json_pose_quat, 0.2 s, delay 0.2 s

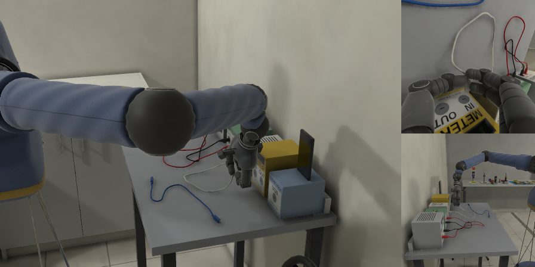R 728 -251 54, 6 54 -84, 4 84 55, 0, tips 0 -13 158, 15 4 160, -15 13 161. Camera 182 -1455 778, 31 86 -41, 94 -34 0
{"arm": {"position": [0.728, -0.251, 0.054], "rotation": [0.024, 0.027, 0.958, 0.285], "gripper": 0.000, "thumb": [0.000, -0.013, 0.158], "index": [0.015, 0.004, 0.160], "middle": [-0.015, 0.013, 0.161]}}

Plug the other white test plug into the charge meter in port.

{"arm": {"position": [0.744, -0.253, 0.047], "rotation": [0.026, 0.028, 0.958, 0.284], "thumb": [0.000, -0.004, 0.153], "index": [0.015, -0.005, 0.155], "middle": [-0.015, 0.004, 0.156]}}
